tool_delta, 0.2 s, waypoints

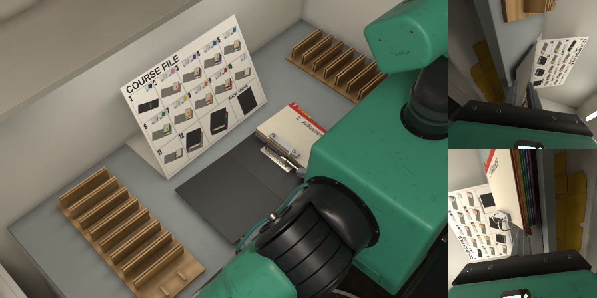R 215 1199 833, -62 50 61, 35 87 -36, 0. L 55 1190 604, -35 34 87, -8 -94 33, 20. Base. Camera 2086, 0 79 61, 100 0 0

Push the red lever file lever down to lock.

R501502501499500500501 L499500501 B500500500
